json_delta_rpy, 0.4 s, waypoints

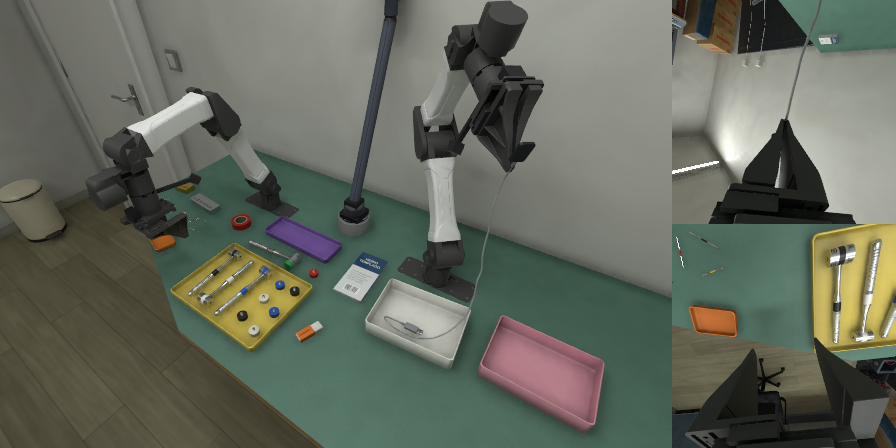R 398 -298 127, 2 -1 -100, -6 100 -1, 75. L 179 403 429, 69 63 -36, -69 72 -8, 4. Camera 728 481 713, -62 -47 -63, -58 81 -3

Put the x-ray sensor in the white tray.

{"right": {"position": {"x": 0.0, "y": 0.1, "z": 0.0}}, "left": {"position": {"x": 21.9, "y": -64.7, "z": -48.3}, "rotation": {"roll": -21.9, "pitch": -4.6, "yaw": -8.3}, "grip": 0.00}}
